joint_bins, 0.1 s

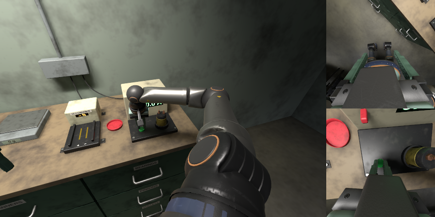R joints 38 79 -42 102 -114 85 -105, 410 -496 870, 14 -23 -96, -83 -56 2, 15. L joints 134 4 -95 80 133 -97 76, 346 -35 1167, 0 0 -100, 0 -100 0, 80. Torso joints 319. Camera 80 -79 1355, 36 -73 -58, -89 -45 0

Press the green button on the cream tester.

125 136 128 135 129 124 135 162 128 128 128 128 128 128 128 255 128
